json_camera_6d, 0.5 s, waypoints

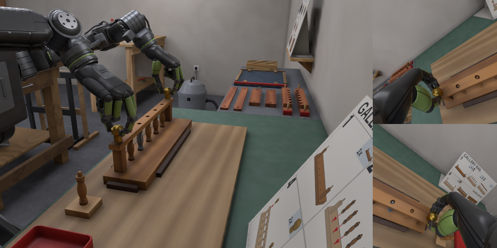R -147 8 650, -1 94 35, 93 14 -35, 20, tips 16 29 124, 24 63 125, 6 64 125, -10 41 57, -21 40 52. L -60 -107 959, 0 94 35, -99 -5 13, 18, tips 15 -31 124, 24 -65 125, 5 -64 124, -9 -41 58, -21 -41 52. Base. Camera 1243, 0 -93 -36
{"right": {"position": [-0.147, 0.008, 0.650], "rotation": [0.375, -0.326, 0.868, 0.927, 0.139, -0.348], "gripper": 0.020, "thumb": [0.016, 0.029, 0.124], "index": [0.024, 0.063, 0.125], "middle": [0.006, 0.064, 0.125], "ring": [-0.010, 0.041, 0.057], "little": [-0.021, 0.040, 0.052]}, "left": {"position": [-0.060, -0.107, 0.959], "rotation": [-0.137, 0.351, -0.926, -0.991, -0.050, 0.128], "gripper": 0.018, "thumb": [0.015, -0.031, 0.124], "index": [0.024, -0.065, 0.125], "middle": [0.005, -0.064, 0.124], "ring": [-0.009, -0.041, 0.058], "little": [-0.021, -0.041, 0.052]}, "base": [0.000, 0.000, 0.000]}

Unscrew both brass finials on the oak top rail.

{"right": {"position": [-0.147, 0.007, 0.647], "rotation": [-0.458, -0.318, 0.830, 0.889, -0.166, 0.427], "gripper": 0.004, "thumb": [0.015, 0.048, 0.118], "index": [0.022, 0.052, 0.121], "middle": [0.006, 0.055, 0.121], "ring": [-0.011, 0.042, 0.057], "little": [-0.021, 0.041, 0.051]}, "left": {"position": [-0.058, -0.108, 0.957], "rotation": [0.663, 0.266, -0.700, -0.749, 0.239, -0.619], "gripper": 0.003, "thumb": [0.018, -0.054, 0.115], "index": [0.022, -0.053, 0.121], "middle": [0.005, -0.055, 0.120], "ring": [-0.010, -0.042, 0.057], "little": [-0.021, -0.042, 0.051]}, "base": [0.000, 0.000, 0.000]}
